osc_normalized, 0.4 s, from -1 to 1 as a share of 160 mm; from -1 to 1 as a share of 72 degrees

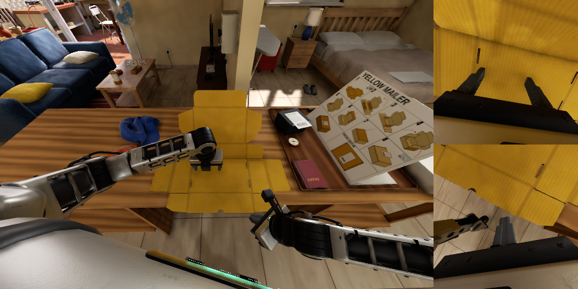R 260 -71 825, 27 38 -88, 81 -59 0, 0. L 406 129 835, 17 4 -99, 24 -97 0, 85. Base. Head 14 50. Camera 115 18 1347, 63 15 -76, 24 -97 0

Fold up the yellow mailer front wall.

[0.057, 0.048, -0.151, 0.000, 0.000, 0.000, 1.00, 0.010, 0.002, -0.167, 0.000, 0.000, 0.000, -0.55, 0.000, 0.000, 0.000, 0.000, 0.000]
